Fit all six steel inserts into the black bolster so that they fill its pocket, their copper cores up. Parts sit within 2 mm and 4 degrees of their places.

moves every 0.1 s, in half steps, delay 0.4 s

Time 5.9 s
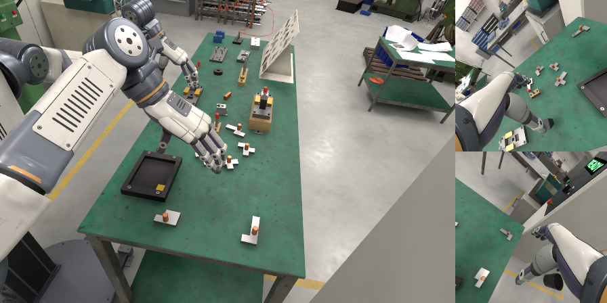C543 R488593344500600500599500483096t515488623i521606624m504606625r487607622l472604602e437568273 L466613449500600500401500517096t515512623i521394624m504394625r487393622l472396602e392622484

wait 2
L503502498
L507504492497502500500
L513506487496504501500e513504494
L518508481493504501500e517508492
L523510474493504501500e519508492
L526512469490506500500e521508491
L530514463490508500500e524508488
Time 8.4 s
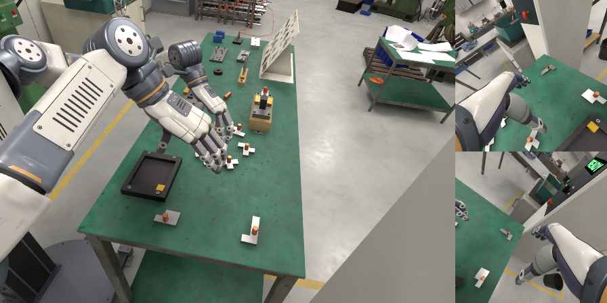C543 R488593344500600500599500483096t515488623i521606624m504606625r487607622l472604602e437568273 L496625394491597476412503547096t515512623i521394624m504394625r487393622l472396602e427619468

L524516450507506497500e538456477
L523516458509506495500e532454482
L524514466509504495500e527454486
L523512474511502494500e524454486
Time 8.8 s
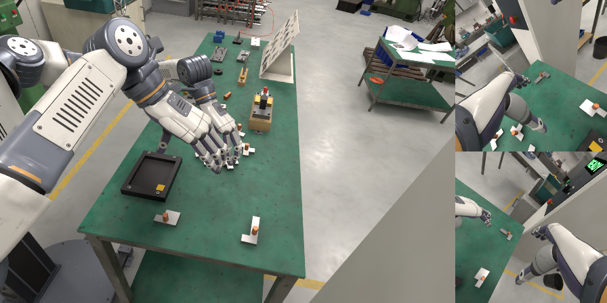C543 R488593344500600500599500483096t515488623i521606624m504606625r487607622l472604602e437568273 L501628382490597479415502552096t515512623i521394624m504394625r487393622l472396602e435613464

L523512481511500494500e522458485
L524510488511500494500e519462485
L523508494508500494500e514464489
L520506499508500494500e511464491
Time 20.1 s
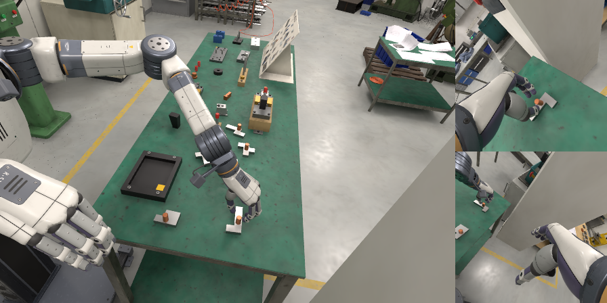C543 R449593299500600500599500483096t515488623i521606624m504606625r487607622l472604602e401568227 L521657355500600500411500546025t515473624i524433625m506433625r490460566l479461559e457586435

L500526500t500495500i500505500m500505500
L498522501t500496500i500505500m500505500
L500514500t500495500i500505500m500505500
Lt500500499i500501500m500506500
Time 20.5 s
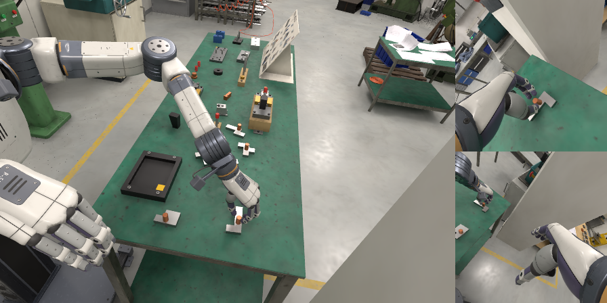C543 R449593299500600500599500483096t515488623i521606624m504606625r487607622l472604602e401568227 L521660355500600500411500546015t515468624i524438625m506438625r490460566l479461559e457589435

L500504500t501492497i499503498m500503498r500500499
Lt502483494i498507497m500506496r500500497l501499498
hold
Lr500500497l501499497
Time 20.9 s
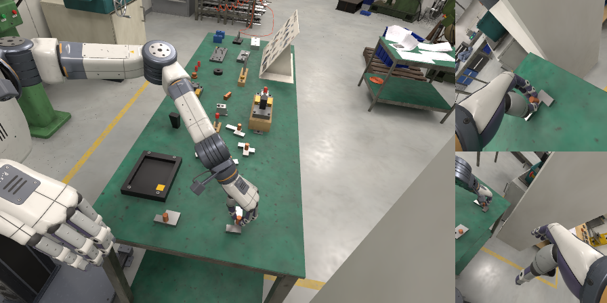C543 R449593299500600500599500483096t515488623i521606624m504606625r487607622l472604602e401568227 L521663355500600500411500546009t515466625i524442626m506443626r490460566l479461559e457590434

Lt502485495r500500497
Ll502502500
hold
hold
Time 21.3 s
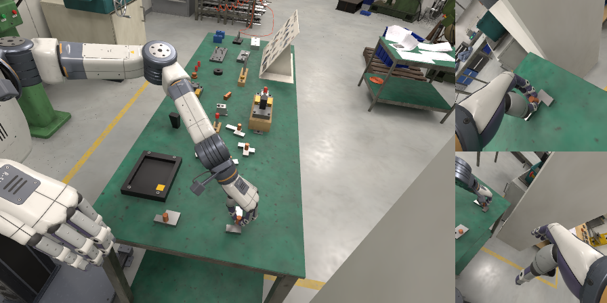C543 R449593299500600500599500483096t515488623i521606624m504606625r487607622l472604602e401568227 L521664355500600500411500546007t515464624i524442625m507442625r490460562l479460556e457590434

Ll501501501
Ll501501501
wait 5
L500480500
L497456500e498472510
L489430509500492500500e495460519
L473420521500480500500e491454527
L450438543500468500500e480462549
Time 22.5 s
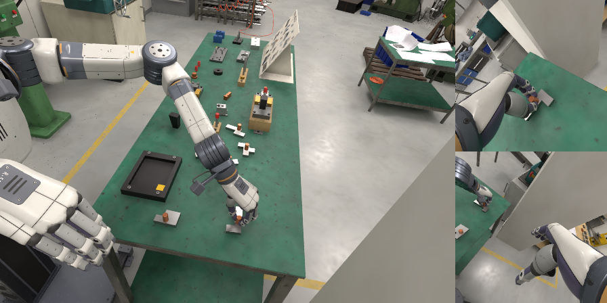C543 R449593299500600500599500483096t515488623i521606624m504606625r487607622l472604602e401568227 L521663355500600500411500546007t515464624i524442625m507442625r490460561l480463558e457590435

L428464557500458500500e473472560
L417486569500450503500
L417492569501446502500
L417498569501444502500
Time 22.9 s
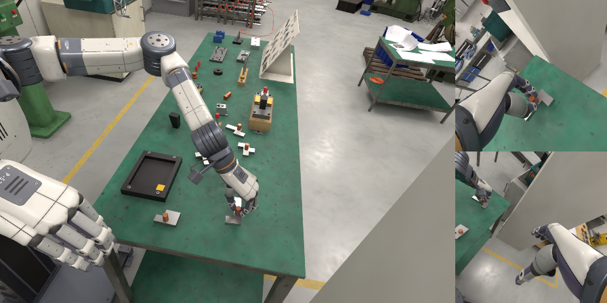C543 R449593299500600500599500483096t515488623i521606624m504606625r487607622l472604602e401568227 L517650358500600500407500538007t515464624i524441625m507442625r490460561l480463558e455582441

L415500570501442502500e479498535
L415500570501440502500e481498533
L415500570501440502500e483500527
L415500570501440502500e483506527
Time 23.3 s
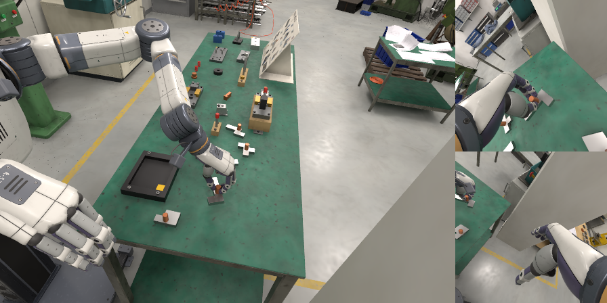C543 R449593300500600500599500483096t515488623i521606624m504606625r487607622l472604602e401568227 L500647372500600500400500502007t515464624i524441625m507442625r490460561l480463558e449581452

L415500570501442502500e482508525
L415500570501444502500e480508523
L415502570502446503500e478508527
L418508568502450503500
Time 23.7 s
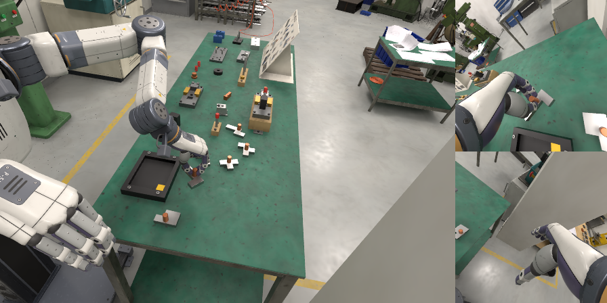C543 R449593299500600500599500483096t515488623i521606624m504606625r487607622l472604602e401568227 L485647385501600499406500466007t515464624i524441625m507442625r490460561l480463558e446580457

L425516563501458502500
L445528544501470502500
L466534527501480502500
L486524511501488502500
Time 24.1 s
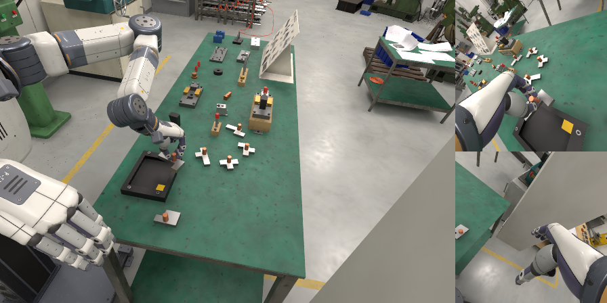C543 R449593299500600500599500483096t515488623i521606624m504606625r487607622l472604602e401567227 L465647402501600499431500428007t515464624i524441625m507442625r490460561l480463558e440583465

L495508504
hold
hold
L498508497502502499500
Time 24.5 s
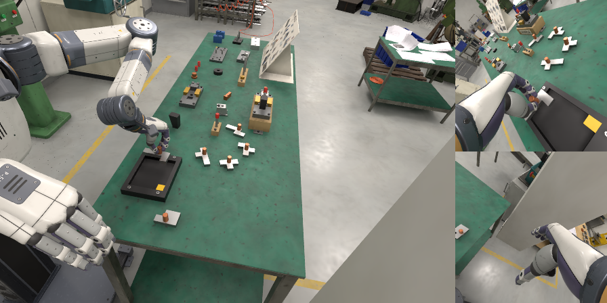C543 R449593300500600500599500483096t515488623i521606624m504606625r487607622l472604602e401567227 L455653410501600500446500416007t515464624i524441625m507442625r490460561l480463558e437587468

L498518494502502496500
L499524496
L499522498500500497500
L498518501
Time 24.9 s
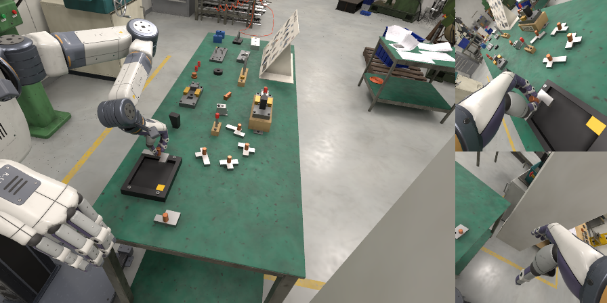C543 R449593299500600500599500483096t515488623i521606624m504606625r487607622l472604602e401567227 L455654410501600500447500415007t515464624i524441625m507442625r490460561l480463558e438588468

L497516502e502502499
L497512502
L498508501
hold
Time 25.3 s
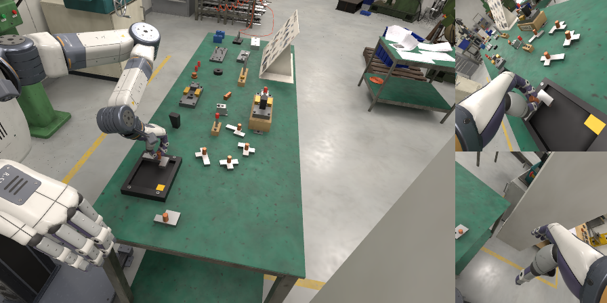C543 R449593299500600500599500483096t515488623i521606624m504606625r487607622l472604602e401567227 L455659409503600501447502415007t515464624i524441625m507442625r490460561l480463558e439591467

hold
Lt501489497i499506498m500505498l500501501
Lt500496499i500502499m500502499
Lt500501500i500499500m500499500l500499500
